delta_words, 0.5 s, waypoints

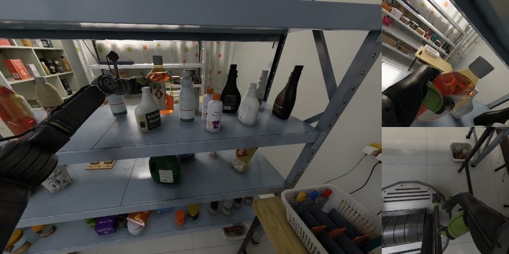R 179 967 -30, -44 82 -36, 34 52 78, 42, tips 14 18 124, 24 76 125, 6 76 125, -10 40 66, -21 39 60. L -164 129 628, 89 24 38, 39 1 -92, 55, tips 14 -12 124, 20 -81 125, 3 -82 125, -13 -84 122, -28 -85 109. Base. Head -7 30. Camera 1434, 0 50 87, 100 0 0

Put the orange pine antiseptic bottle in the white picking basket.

R right 0 tipaway 0t500500500i500500500r500500500l500500500 L up 5 near 1 tipright 1 close 15t505459488i500521496m502512497r501505499l501503501 B500500501
